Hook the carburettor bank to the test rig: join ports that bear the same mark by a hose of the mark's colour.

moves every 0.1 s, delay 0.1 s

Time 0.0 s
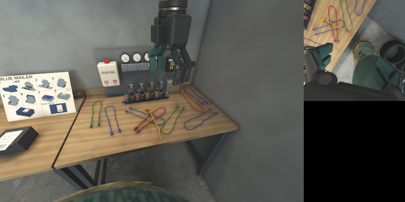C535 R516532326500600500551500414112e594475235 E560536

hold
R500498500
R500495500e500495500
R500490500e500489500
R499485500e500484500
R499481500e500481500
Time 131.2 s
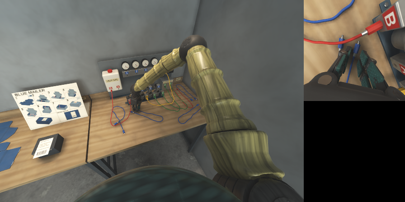C543 R468683412492600504542500591028e550541373 E483544

hold
hold
R500503500500500500472
hold
hold
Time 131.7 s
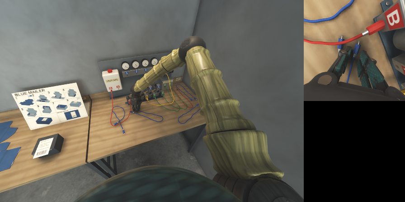C543 R468684413492600503542500591027e550541374 E483544

R500502500
hold
hold
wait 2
R500487500
R501469499e510479494
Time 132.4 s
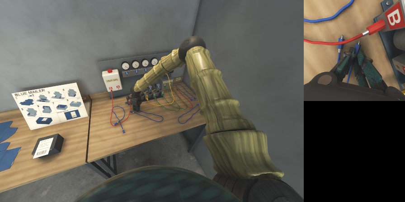C543 R468684412492600503542500591013e550541374 E483544

R503449497500501500500e518467490
R506439495500503500500e522461487
R508433494500506500500e523456483
R509433492500508500500e523456480
R510433492499511500500e523456477
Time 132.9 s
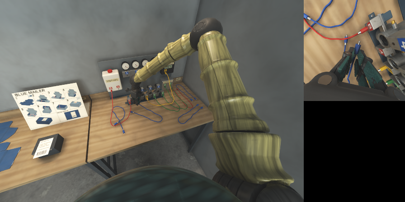C543 R470657411491600505546500589013e559523367 E483544

R511433492499513500500e521457475
R512432491500514500500e521458472
R512433491500514500500e521460471
R511433491500515500500e519462469
R511433492500516500500e517464468
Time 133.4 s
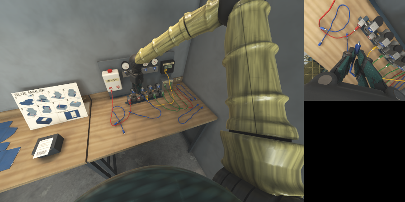C543 R477621406492599508566500575013e571499353 E483544

R512433492500516500500e517465467
R512432491500516500500e516467466
R513433491500516500500e515470466
R514433491500515500500
R514433492500513500500
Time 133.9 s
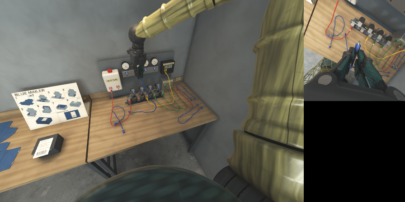C543 R483584402494599511585500553013e580481335 E483544

R515432492500512500500e514479468
R517433493500510500500e516483472
R519435494499508500500e515485473
R520439495e514489476
R520448496e514493481
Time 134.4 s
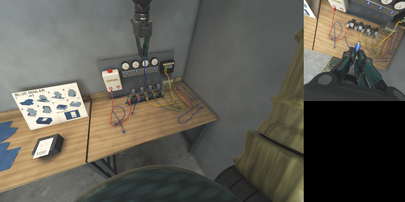C543 R493549398495599512594501534013e589470317 E483544

R522470498e516498488
R524495501e518503494
R527525504e521508500
R528546506e523513506
R530557507e524516509
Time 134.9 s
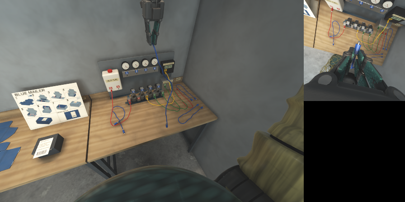C543 R505539397495599512594500533013e598470312 E483544

R531558508e524517510
R533556510e523519511
R534552512e521519510
R534551513e519520511
R532550514e518520512
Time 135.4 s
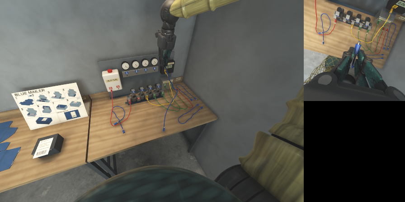C543 R523570403495599512594501533013e611480318 E483544

R532549515e517520513
R533549516e516521513
R534548516e515522513
R532548516e513523513
R524546515e507521515
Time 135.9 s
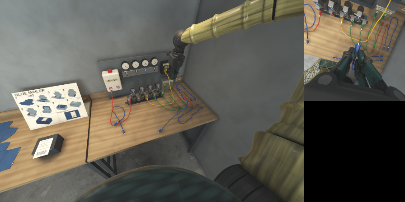C543 R541598411495599511594501534013e620492325 E483544

R512543513e499517518
R493539509e486512522
R476536505e474508525
R459534502e462505529
R447532500e453504531
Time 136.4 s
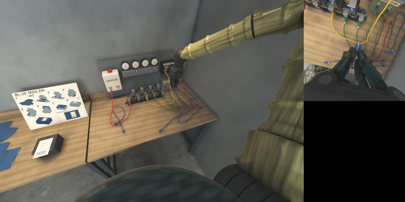C543 R544621418495599511594501533013e616501336 E483544

R442532500501500500500e448506532
R443534503e447511531
R450537508e450517530
R459538513e457523528
R473532516e470523522
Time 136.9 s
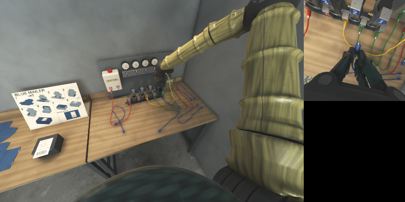C543 R516641419496599512594500533013e589506354 E483544

R486524516e483520515
R495512509e493512508
Re498503502
R499498500
hold
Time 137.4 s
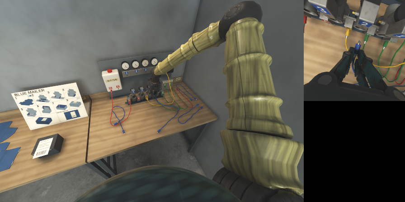C544 R508652425495599512594500533013e580514360 E483544

hold
hold
R496499506
R492498513
R492499515
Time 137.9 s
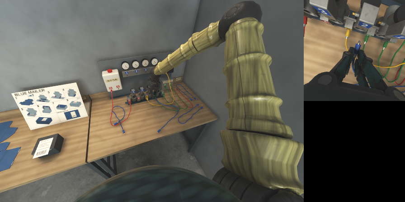C543 R507651427495599512594500533013e579515361 E483544

R495500513
R497499510
R497499508
R497500507e499505503
R498500506e500504502
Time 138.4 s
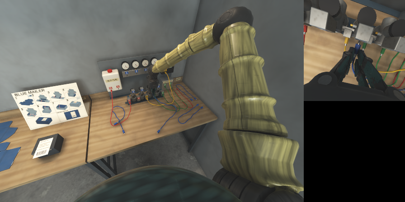C543 R504651433495599512594500534013e576518363 E483544

Re499502501
R499500504
hold
hold
R498498506501501500500
R497496508
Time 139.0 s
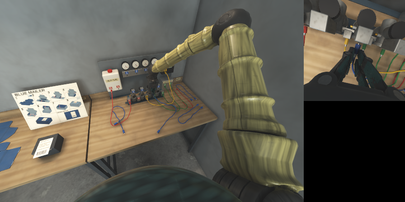C543 R504651434496599511594500534013e576519364 E483544

R496496510
R496496512
hold
hold
hold
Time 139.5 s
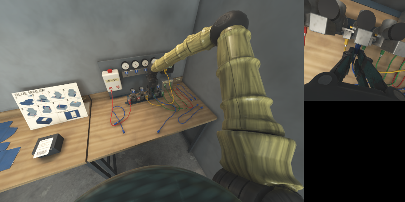C543 R504651435497600509594500533013e575521365 E483544

hold
R499498503502500500500
R501499499501500500500
R501499498
hold
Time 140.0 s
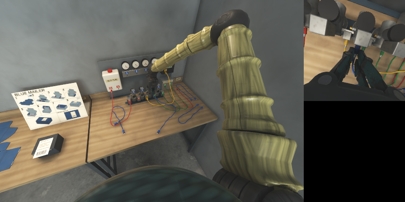C544 R504651435496599510594500533013e576520364 E483544

R500499498
hold
R500499498499500500513
R500499499500500500500
R500500500
hold
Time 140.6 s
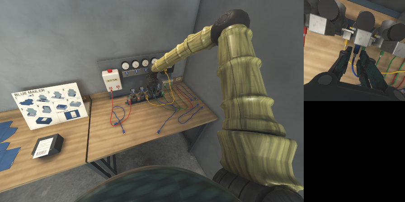C543 R504651435496599510594500533026e576520364 E483544

hold
hold
hold
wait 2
R500484497500500500528e507492495
R502470492e513483489
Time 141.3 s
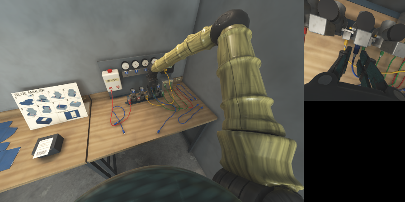C543 R504651435496599510594500533026e575520364 E483544

R506466482e516476484
R512473473e519475482
R523483479e525481483
R537491490e533492486
R553497504e542502488
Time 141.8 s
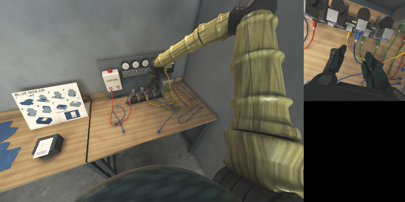C543 R510637426496599511594500533054e585508356 E483544

R562499515499499500500e545510490
R565500521e544514490
R563500522e540516491
R563500523499500499500e538517491
R563500524499499499500e533518492
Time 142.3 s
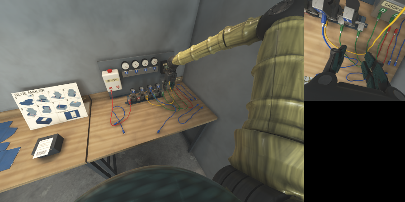C543 R542636434496599510594501534054e609513350 E483544

R559502527e526519495
R553505531e518521500
R542509537e506524509
R531513542500499499500e494527517
R518518548e480531525
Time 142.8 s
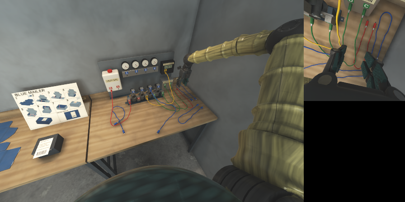C543 R572638451496600509594501535054e621526349 E483544

R508523552e467534532
R501530554501499499500e451534537
R497537552501499499500e439537538
R495545543e445546532
R495550531
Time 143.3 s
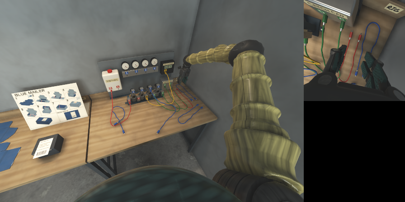C543 R579653478496600507593501537054e601545366 E483544

R498546517
R498537507
R497519502
R496505500
hold
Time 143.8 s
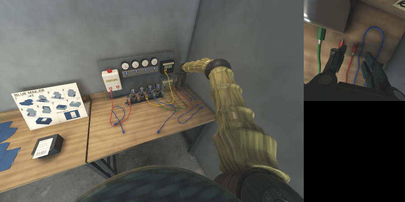C544 R578675487496600508593501537054e588566373 E483544

hold
R502503492500499500467
R504505484
R505505481
R504504481500499499500
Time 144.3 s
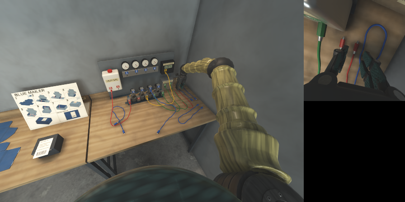C544 R579676484496600508593500538033e592563372 E483544

R504506481
R504506483500499500500
R503510489
R501513496
R499514500
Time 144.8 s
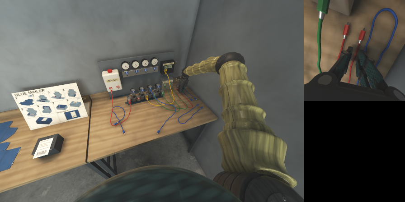C543 R581680475497600509592499539021e597557370 E483544

R499509501
R500503500
R500501499
hold
hold
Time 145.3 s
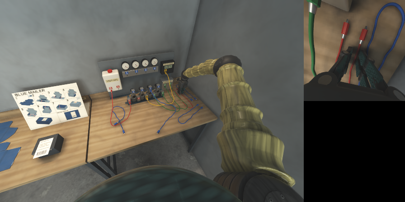C543 R581684476497600508592500539021e596561371 E483544

R498501505
R496501511
R495500515
R495500515
R495500514
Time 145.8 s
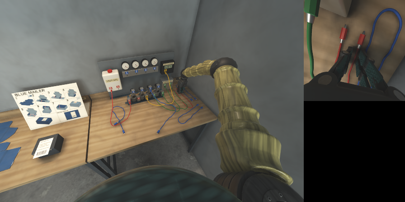C543 R580684479497600508592500539021e593564372 E483544

R495500512
R496500508
R499500503
hold
hold
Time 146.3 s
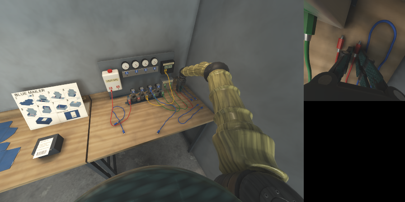C543 R579684485497600508592500539021e589570374 E483544

R500500500500500500479
hold
hold
hold
hold
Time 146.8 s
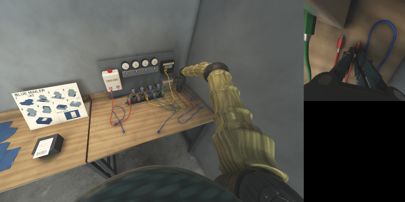C543 R579684485497600508592500539013e589570374 E483544

hold
R500484499
R500467498e511473494
R501449493e516459491
R502440487500500500500e520450487
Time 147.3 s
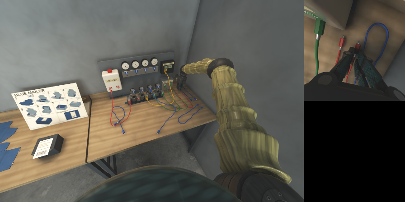C544 R579675484497600508592500539013e591564372 E483544

R504435484
R505435481
R506436478499501500500
R506436477
R505436476e520456473
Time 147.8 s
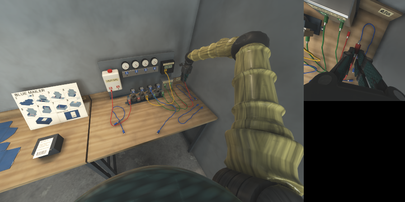C544 R582640474497599509592499538013e602535363 E483544

R505437477e519460471
R506439479499501500500e517465473
R505444481
R504456484
R503466488
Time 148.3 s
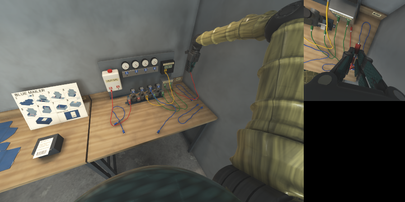C543 R585608463497599510593500537013e612514348 E483544

R502471490500500500500
R502473490
R503473489
R502472489
R501472489e506489487
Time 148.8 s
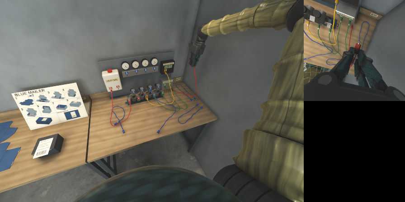C543 R587593458497599510593500537013e616504340 E483544

R501473490e506491488
R502472490500501500500
R502472490
R502473490
R501473490
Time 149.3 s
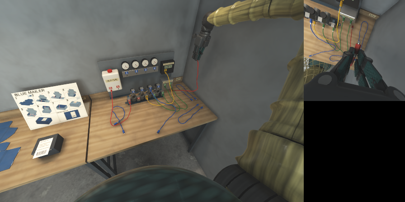C543 R588578452497599510593499537013e619498332 E483544

R501473490
R501473489e504492489
R499472488
R498473488
R495473488500501500500
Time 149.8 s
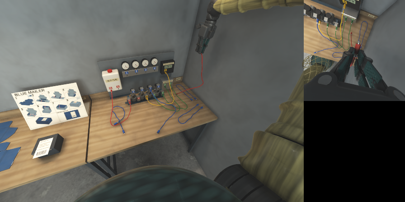C543 R589563446497599510593499537013e620492325 E483544

R491473487
R486472484
R482472483e498488487
R476472482
R472473481
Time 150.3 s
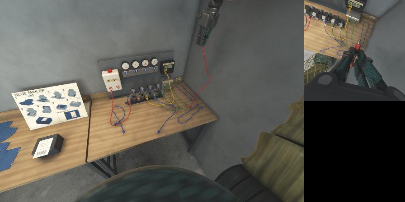C543 R583548438497599511593499536013e620485318 E483544

R466477480500501500500
R461481478
R456486477e488486489
R452491476500500501500
R449494476
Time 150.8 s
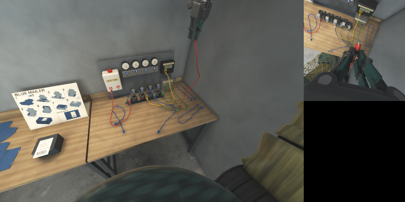C543 R562538427497599511594499535013e613476311 E483544

R445493475500501501500e479484491
R441493474e477484493
R439493473e473484493
R439493473e470484493
R439493474500500501500e469486494
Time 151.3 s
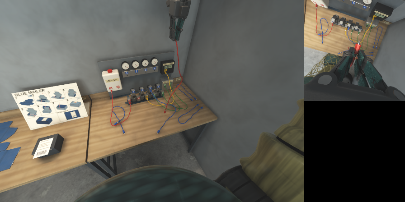C543 R531535412497599512594499534013e601467306 E483544

R439494474e468487494
R441495474e468488495
R445496476500501500500e469490496
R450499479
R457503482500500501500
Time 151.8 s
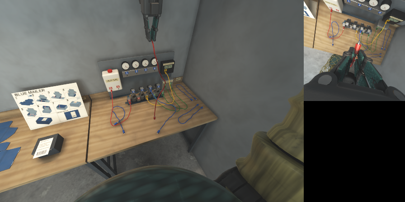C543 R500533399497599512594499533013e583460303 E483544

R464508484
R473517487
R481527491
R489540495e494504510
R497549499e497506514
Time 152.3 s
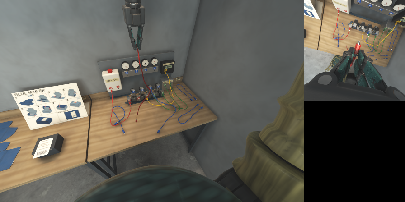C543 R484543391497599512594499533013e570457302 E483544

R507553503e500507515
R515553505e504508516
R523550508e509510516
R530547511e512511516
R534546513e514512517
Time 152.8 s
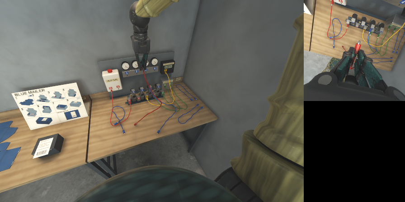C543 R491571394496599512594500533013e571462311 E483544

R537546515e515513518
R538544516e515514518
R538544515e515516519
R538545516e514517520
R537546515e512518521
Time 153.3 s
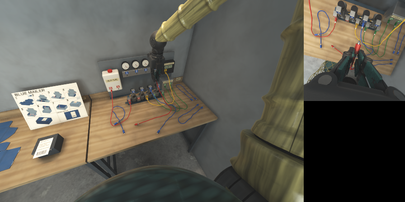C543 R512596403496599512594500533013e580470321 E483544

R529545514e506518522
R518545511e497518523
R501545508e484518525
R484545504e472518526
R469544501e459517527
